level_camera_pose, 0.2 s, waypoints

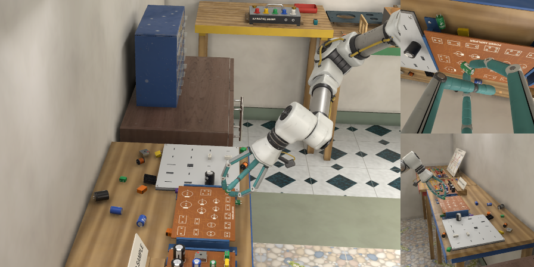R 103 943 1510, -56 82 14, -42 -13 -90, 34, tips 0 46 164, 12 4 199, -11 5 198. Base. Camera 1033, 1 45 89, 100 -2 0
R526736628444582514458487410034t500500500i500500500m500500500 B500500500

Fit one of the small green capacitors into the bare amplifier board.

R524736630441577525429466438019t500500501i486499496m514498496
